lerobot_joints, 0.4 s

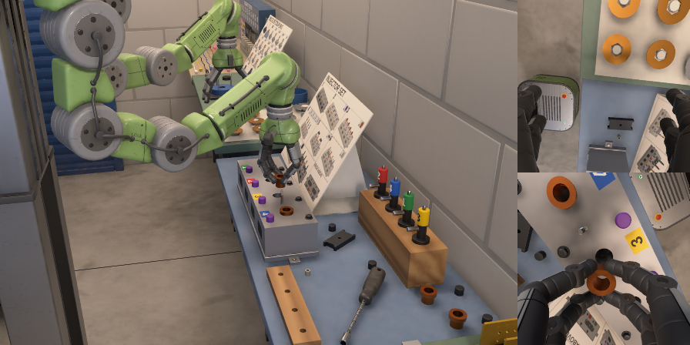R joints -27 -6 59 62 115 154 -8, 468 -2 131, 0 0 -100, -87 50 0, 7, tips 19 -14 146, 18 9 146, -18 7 146, -18 -11 147. L joints 40 -8 82 42 112 157 -103, 416 482 198, 0 0 -100, 100 9 0, 126, tips 18 74 147, 18 -74 147, -18 -74 147, -18 74 147. Torso joints 739. Base. Camera 199 -1192 682, 16 90 -41, 98 -19 -2
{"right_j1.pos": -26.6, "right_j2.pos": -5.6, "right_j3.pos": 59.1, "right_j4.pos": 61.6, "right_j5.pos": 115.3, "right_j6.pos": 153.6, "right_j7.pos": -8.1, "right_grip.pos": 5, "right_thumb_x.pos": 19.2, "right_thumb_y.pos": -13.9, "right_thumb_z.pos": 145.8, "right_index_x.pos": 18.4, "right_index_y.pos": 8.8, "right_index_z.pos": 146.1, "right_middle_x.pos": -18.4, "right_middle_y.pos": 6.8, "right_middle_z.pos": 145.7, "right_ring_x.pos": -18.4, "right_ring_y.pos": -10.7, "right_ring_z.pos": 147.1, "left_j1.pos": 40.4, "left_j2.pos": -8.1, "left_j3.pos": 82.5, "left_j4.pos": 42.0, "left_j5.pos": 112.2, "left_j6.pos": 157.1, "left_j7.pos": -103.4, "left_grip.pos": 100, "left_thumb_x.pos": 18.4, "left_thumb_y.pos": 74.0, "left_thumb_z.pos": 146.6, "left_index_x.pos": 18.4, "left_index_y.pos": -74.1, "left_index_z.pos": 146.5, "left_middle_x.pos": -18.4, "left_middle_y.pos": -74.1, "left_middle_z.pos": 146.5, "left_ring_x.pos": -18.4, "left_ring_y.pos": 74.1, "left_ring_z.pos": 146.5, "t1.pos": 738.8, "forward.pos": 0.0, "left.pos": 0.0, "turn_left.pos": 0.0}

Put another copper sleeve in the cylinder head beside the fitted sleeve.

{"right_j1.pos": -27.4, "right_j2.pos": -5.2, "right_j3.pos": 61.7, "right_j4.pos": 56.3, "right_j5.pos": 111.4, "right_j6.pos": 155.8, "right_j7.pos": -10.2, "right_grip.pos": 0, "right_thumb_x.pos": 18.7, "right_thumb_y.pos": -11.7, "right_thumb_z.pos": 144.9, "right_index_x.pos": 18.4, "right_index_y.pos": 1.4, "right_index_z.pos": 143.3, "right_middle_x.pos": -18.4, "right_middle_y.pos": 0.5, "right_middle_z.pos": 143.1, "right_ring_x.pos": -18.4, "right_ring_y.pos": -0.2, "right_ring_z.pos": 143.0, "left_j1.pos": 40.4, "left_j2.pos": -8.0, "left_j3.pos": 82.4, "left_j4.pos": 42.0, "left_j5.pos": 112.2, "left_j6.pos": 157.1, "left_j7.pos": -103.4, "left_grip.pos": 100, "left_thumb_x.pos": 18.4, "left_thumb_y.pos": 74.0, "left_thumb_z.pos": 146.6, "left_index_x.pos": 18.4, "left_index_y.pos": -74.1, "left_index_z.pos": 146.5, "left_middle_x.pos": -18.4, "left_middle_y.pos": -74.1, "left_middle_z.pos": 146.5, "left_ring_x.pos": -18.4, "left_ring_y.pos": 74.1, "left_ring_z.pos": 146.5, "t1.pos": 738.9, "forward.pos": -0.1, "left.pos": 0.1, "turn_left.pos": 0.0}
